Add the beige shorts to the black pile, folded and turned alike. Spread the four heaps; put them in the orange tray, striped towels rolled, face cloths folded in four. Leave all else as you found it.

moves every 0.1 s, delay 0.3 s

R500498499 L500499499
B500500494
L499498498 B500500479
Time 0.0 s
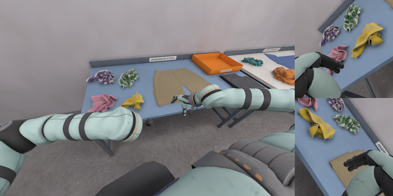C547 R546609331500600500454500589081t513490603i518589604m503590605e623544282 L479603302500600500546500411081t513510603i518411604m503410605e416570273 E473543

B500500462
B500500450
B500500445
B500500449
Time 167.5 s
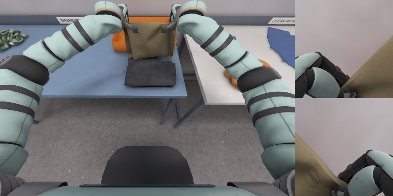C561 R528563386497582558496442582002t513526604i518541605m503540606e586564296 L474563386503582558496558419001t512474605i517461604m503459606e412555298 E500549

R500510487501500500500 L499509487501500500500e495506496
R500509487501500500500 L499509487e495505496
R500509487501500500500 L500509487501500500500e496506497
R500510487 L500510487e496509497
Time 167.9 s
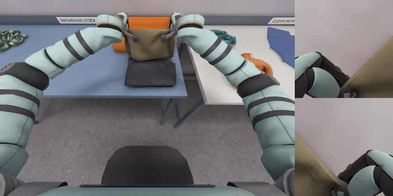C561 R528568381497581559496441581002t513526604i518541605m503540606e588568294 L474568381503581559496559419001t512474605i517461604m503459606e409559296 E500549

R500510487501500500500 L500510488501500500500
R501509488 L499509488
R500509487501500500500 L500509487501500500500
R500509487 L500509486
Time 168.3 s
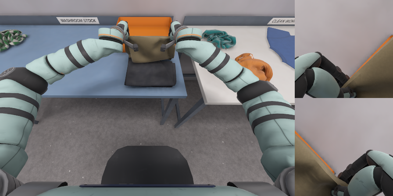C561 R528573376497580560496440580002t513526604i518541605m503540606e591573291 L474573376503580560496560420001t512474605i517461604m503459606e407562294 E500549

R500508488501499500500 L500509487501500500500
R500505492 L500505492
hold
hold
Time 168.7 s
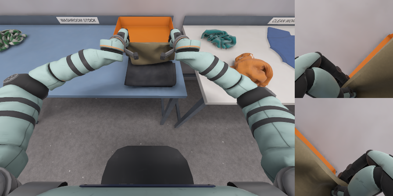C561 R528578371497579561496439579002t513526604i518541605m503540606e593577288 L474578371503579561496561421001t512474605i517461604m503459606e405566292 E500549

hold
hold
hold
hold
hold
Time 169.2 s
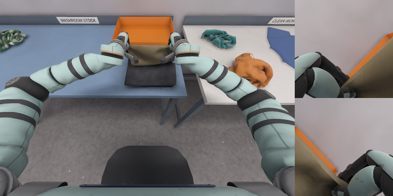C561 R528580369496579561495439579002t513526604i518541605m503539606e594579287 L474580369503579561496561421001t512474605i517461604m503459606e404568291 E500549

R500503493501500500500 L499503493501500500500
R500508487502500500500e505506493 L499508487502501500500
R500510485 L500510486
R501510485502500500500 L500510486502500500500
R500510486 L500510485
R500510486502499500500 L500510486501500500500e496507495
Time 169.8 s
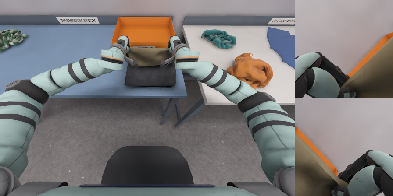C561 R528583366496578563495437578002t513526604i518541605m503539606e595580285 L474583366504578563496563422001t512474605i517461604m503459606e403570290 E500549

R500511486 L499511486502501500500
R500510486501500501500 L499511486
R500510486502500501500 L499510486502500500500
R500510486 L500510486
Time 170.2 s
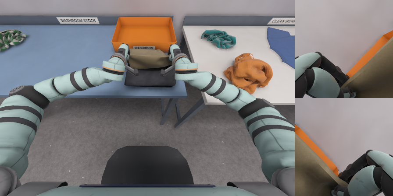C561 R528588360496576564495435576002t513526604i518541605m503539606e597585281 L474588360504577564495564424001t512474605i517461604m503459606e402574287 E500549

R500510486501499500500e504506492 L500510486501500500500
R500510486502499500500e505505492 L500510486502501500500
R500509487502500500500e503506492 L500508487
R500506488502500500500 L499507488502500500500
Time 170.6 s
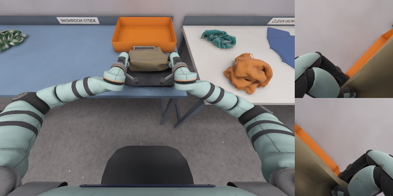C561 R528593354495575566495434575002t513526604i518541605m503539606e598590277 L474593354504575566495566425001t512474605i517461604m503459606e400579284 E500549

R500506489502500500500 L499506489
R500506489502500500500 L500506489502500500500
R500506489502500500500 L500506489502500500500e499505496
R501506490502500500500 L500506489502500500500e499504496
